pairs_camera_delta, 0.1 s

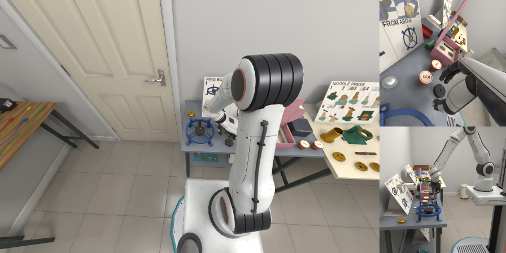R 247 49 888, 0 58 81, 100 5 -4, 65, tips 21 23 176, 33 110 178, 9 110 178, -14 57 94, -30 56 84. Base. Camera 829, 0 -58 -81

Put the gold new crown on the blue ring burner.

position x=-35 y=-43 z=-10 rotation rx=+0.0 ry=-6.4 rz=-9.0 grip=+1 thumb thumb_x=+0 thumb_y=-1 thumb_z=+0 index index_x=+0 index_y=+1 index_z=+0 middle middle_x=+0 middle_y=+1 middle_z=+0 ring ring_x=+0 ring_y=+0 ring_z=+0 little little_x=+0 little_y=+0 little_z=+0 | base forward=+0 left=+0 turn_left=+0.0
